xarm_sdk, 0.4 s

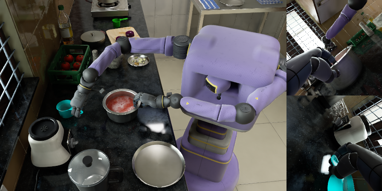R 567 -602 49, 5 -30 -95, 100 8 3, 1, tips 17 30 104, 26 47 106, 7 47 106. L 410 -355 73, 15 -61 -77, -20 75 -63, 3, tips 17 -30 105, 26 -49 106, 7 -49 106. Camera 1177 43 899, -68 -32 -66, -43 90 0
right.set_servo_cartesian([566.6, -602.1, 49.1, 178.4, 17.9, 94.4])
right.set_gripper_position(12)
right.move_thumb(16.8, 29.8, 104.4)
right.move_index(26.3, 46.5, 105.5)
right.move_middle(7.2, 46.5, 105.5)
left.set_servo_cartesian([409.7, -355.2, 72.9, -140.6, -0.4, -165.4])
left.set_gripper_position(31)
left.move_thumb(17.3, -29.9, 104.6)
left.move_index(26.3, -48.5, 106.0)
left.move_middle(7.2, -48.5, 106.1)

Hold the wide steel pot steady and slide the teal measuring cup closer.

right.set_servo_cartesian([566.2, -597.5, 50.2, 178.4, 17.9, 94.4])
right.set_gripper_position(0)
right.move_thumb(16.8, 39.2, 102.0)
right.move_index(26.3, 39.0, 102.5)
right.move_middle(7.2, 43.1, 104.5)
left.set_servo_cartesian([409.4, -354.7, 73.2, -140.3, -0.3, -165.5])
left.set_gripper_position(0)
left.move_thumb(18.2, -43.4, 100.1)
left.move_index(26.3, -37.5, 100.4)
left.move_middle(7.2, -42.2, 103.2)
